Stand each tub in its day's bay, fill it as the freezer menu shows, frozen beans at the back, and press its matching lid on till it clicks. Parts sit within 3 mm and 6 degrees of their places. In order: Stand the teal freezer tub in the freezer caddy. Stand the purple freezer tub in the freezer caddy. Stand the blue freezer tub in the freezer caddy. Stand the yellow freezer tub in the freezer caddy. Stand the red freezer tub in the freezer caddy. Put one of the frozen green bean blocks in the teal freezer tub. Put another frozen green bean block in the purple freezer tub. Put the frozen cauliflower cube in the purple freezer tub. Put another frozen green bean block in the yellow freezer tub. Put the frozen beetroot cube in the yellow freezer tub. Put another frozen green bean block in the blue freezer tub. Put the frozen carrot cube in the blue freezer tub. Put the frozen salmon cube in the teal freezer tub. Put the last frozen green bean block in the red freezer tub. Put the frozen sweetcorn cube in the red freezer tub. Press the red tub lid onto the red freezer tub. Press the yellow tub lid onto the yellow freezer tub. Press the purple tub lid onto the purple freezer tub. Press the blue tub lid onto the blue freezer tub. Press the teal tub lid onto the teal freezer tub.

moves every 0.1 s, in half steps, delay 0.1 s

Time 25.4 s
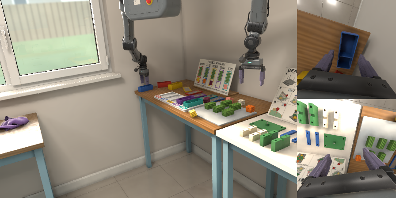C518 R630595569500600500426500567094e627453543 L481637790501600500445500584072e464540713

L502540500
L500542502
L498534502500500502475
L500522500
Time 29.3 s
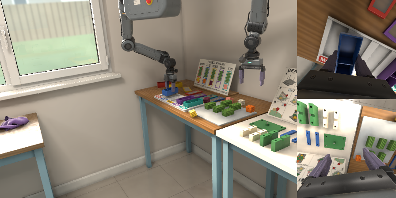C518 R630595569500600500426500567094e627453543 L533638717495600504562506422051e461539715

L516514475498528502500
L506508489498514500500
hold
hold
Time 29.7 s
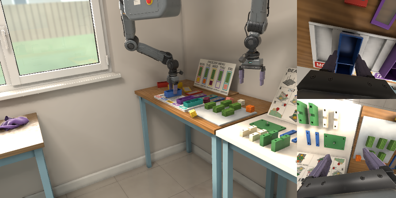C518 R630594569500600500426500567094e627453543 L537640712495600503545505411051e467539716

hold
L500504500
L500510500500498500500
L500510500
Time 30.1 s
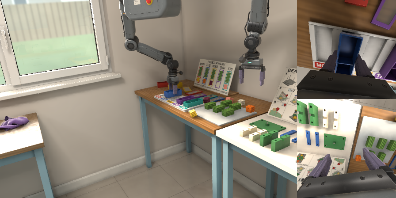C518 R630595569500600500426500567094e627453543 L536641712495600503546505411051e467539716

L500506500
L504504499
L508504499500500498500
L504506499497500494500
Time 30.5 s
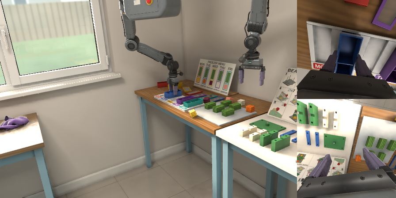C518 R630595569500600500426500567094e627453543 L537642712495600503547505412051e468539716

L498510500495500493500
L496512503495500493500
L498514502497500496515
L498510500500500498500
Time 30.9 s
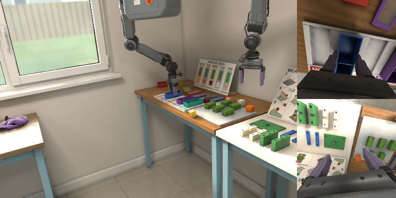C518 R630595569500600500426500567094e627453543 L537645712500600500546500411051e467539717

hold
hold
hold
hold
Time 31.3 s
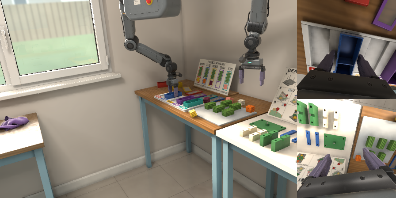C518 R630595569500600500426500567094e627453543 L537645712500600500547500412066e467539717

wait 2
L500484500
L500466500
L500444502e477498498
L500430500
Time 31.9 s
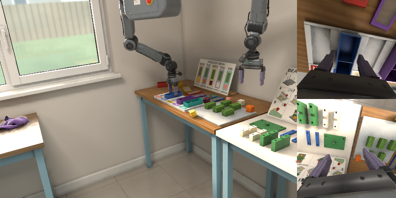C518 R630594569500600500426500567094e627453543 L537641712501600500547500412066e465538718

L500440498
L500460502500500502500
L498480502
L500494500
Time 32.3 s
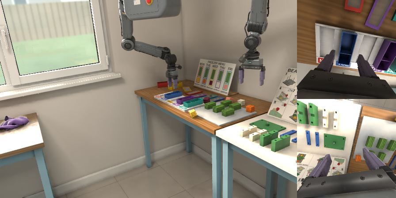C518 R630595569500600500426500567094e627453543 L537629712500600500547500412066e461538717

hold
hold
B500501499
B504507495
B511519486
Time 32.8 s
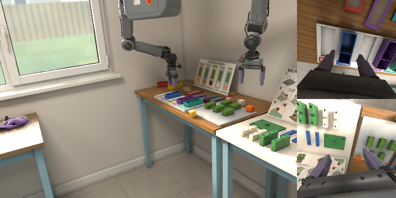C518 R630594569500600500426500567094e627453543 L537628712500600500547500411066e462538717

B519532476
B526542468
B529546465
B528546465
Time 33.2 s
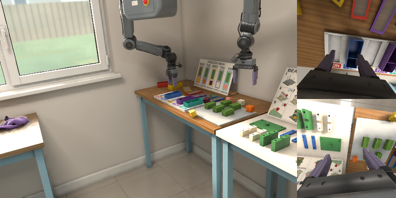C518 R621594575500600500431500572094e617453550 L538628724500600500541500409066e463538734

B524541469
B519532476
B512519485
hold
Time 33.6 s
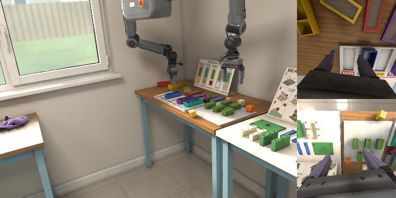C518 R610595586500600500438500578094e603453561 L541628742500600501532501405066e468538759

hold
hold
hold
hold
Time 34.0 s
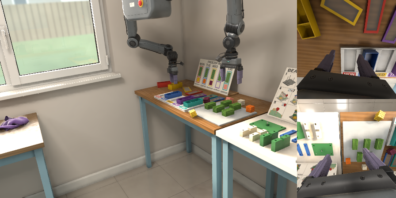C518 R609594586500600500439500579094e602453561 L542628743500600500531500405066e468538761

hold
L503492514500496500500
L503486533500492500500
L508486563500486500500
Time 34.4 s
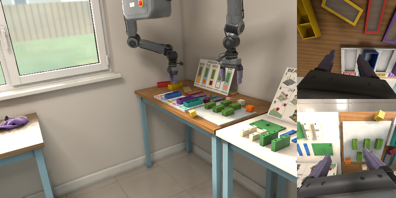C518 R609594586500600500439500579094e602453561 L542628744500600500532500405066e468538761

L513490589500480500506
L513496603500478500500
L513500603500478500500
L513508597500478500500
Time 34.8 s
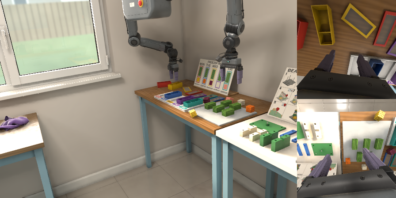C518 R609595586500600500439500579094e602453561 L544625765500600500546500411066e471535768

L513516591500478500500
L510530577500482500500
L507540561502488499500
L504542535502492499500
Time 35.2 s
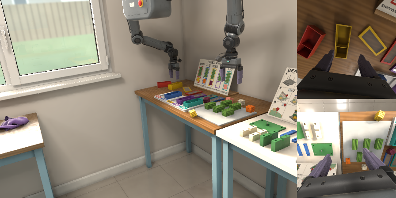C518 R609595586500600500439500579094e602453561 L547629782500600500558500419072e476533771

L503538514
L501522504
hold
hold
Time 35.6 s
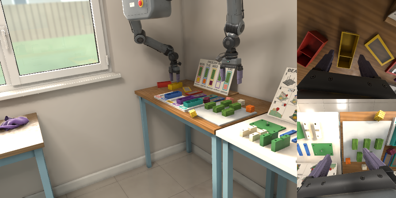C518 R609594586500600500439500579094e602453561 L547637787500600500561500421072e481532771

hold
L500500500
hold
L500514500
L502536499
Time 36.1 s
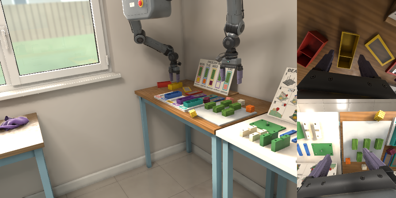C518 R609595586500600500439500579094e602453561 L547637787500600501561500421072e481532771

L501546497498500501475
L502540499
L501526502
L500512500502500499500
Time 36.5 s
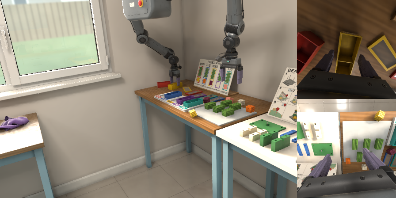C518 R609594586500600500439500579094e602453561 L548645787500600500561500421072e487533769

L500502500
hold
hold
hold
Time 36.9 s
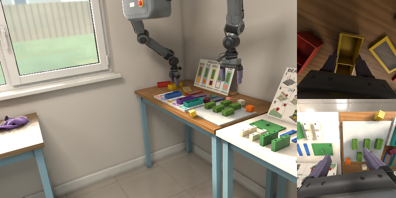C518 R609595586500600500439500579094e602453561 L547647787500600500561500421051e488533768

L500500500500500500495
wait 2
L501478497e481504500
L500456489
L497436467
L498426439499504503500
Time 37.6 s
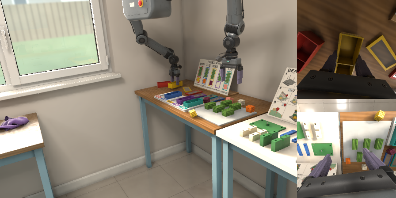C518 R609594586500600500439500579094e602453561 L548642786500600501561501421051e483533768

L498442411499506503500
L500468394501506502500
L497488384501506502500
L498496382501506502500e490524453
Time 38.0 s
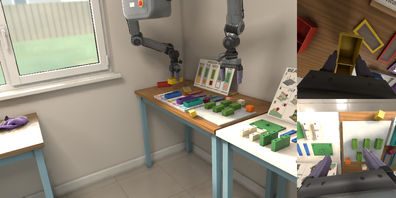C518 R609595586500600500439500579094e602453561 L547629765499600501558502418051e474537763

L499500384501506502500e495524451
L498502382501506502500e500520453
L499500384501506502500e505516454
L500500386501506502500e507514455
